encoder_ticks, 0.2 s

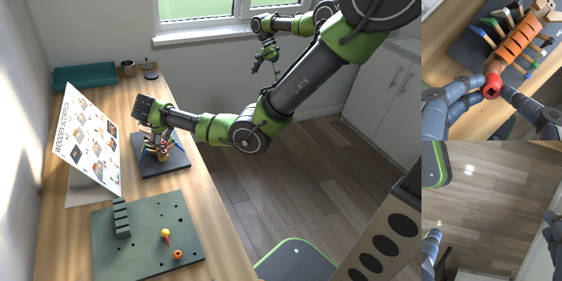R joints 4 50 25 -3 -116 -4, 646 -265 208, 0 0 -100, 100 0 0, 126, tips 0 -75 146, 12 74 147, -12 74 147. L joints 22 19 67 46 -84 80, 604 330 146, 16 -5 -99, 32 -94 10, 18, tips 0 18 144, 12 -17 146, -12 -17 146. Torso joints 822. Base. Camera -108 712 851, 57 -49 -66, -63 -77 3
2094,2621,2336,2015,733,1998,126,0,-75,146,12,74,147,-12,74,147,2298,2267,2809,2575,1097,2957,18,0,18,144,12,-17,146,-12,-17,146,822,0,0,2048

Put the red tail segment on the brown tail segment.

2094,2621,2336,2015,733,1998,126,0,-75,146,12,74,147,-12,74,147,2291,2275,2792,2562,1106,2967,3,0,1,137,12,0,139,-12,-2,140,822,0,0,2048
